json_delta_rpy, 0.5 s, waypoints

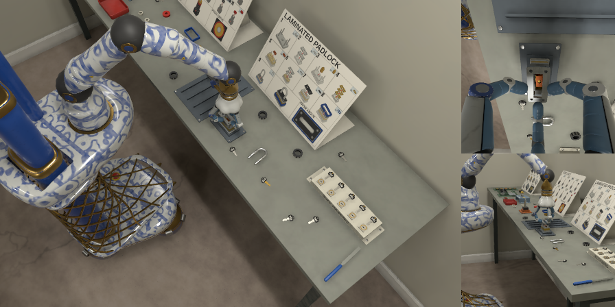R 365 -379 59, -2 0 -100, 71 -70 -1, 33, tips 0 -26 133, 21 12 132, -20 11 132. Base. Camera -271 -900 1285, 38 31 -87, 62 -78 0

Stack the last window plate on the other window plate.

{"arm": {"position": {"x": 0.7, "y": -2.9, "z": -14.0}, "rotation": {"roll": -1.8, "pitch": 1.3, "yaw": 1.6}, "grip": 0.13, "thumb": {"thumb_x": 0.0, "thumb_y": 2.5, "thumb_z": -0.9}, "index": {"index_x": -2.3, "index_y": -3.5, "index_z": -1.8}, "middle": {"middle_x": 1.1, "middle_y": -0.3, "middle_z": -0.9}}, "base": {"forward": 0.0, "left": 0.1, "turn_left": 0.0}}
